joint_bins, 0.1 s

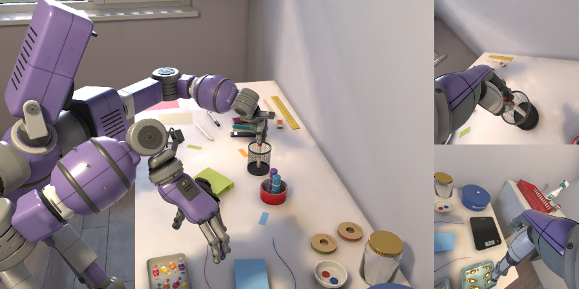R joints 138 15 -74 82 -114 96 -117, 604 13 313, 0 0 -100, 100 0 0, 96, tips 15 -12 123, 21 106 124, 4 106 125, -13 107 122. L joints -42 84 78 96 50 -98 102, 368 652 131, 4 6 -100, 26 -96 -4, 4, tips 14 -34 124, 24 -51 125, 6 -55 125, -10 -43 56. Torso joints 294. Camera 988 -462 913, -49 68 -54, 81 59 0

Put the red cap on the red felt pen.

128 128 128 128 128 128 128 255 128 128 128 128 128 128 128 128 128 128 128 128 128 128 128 128 128 128 128 12 128 131 128 128 125 128 128 126 128 128 128 128 128
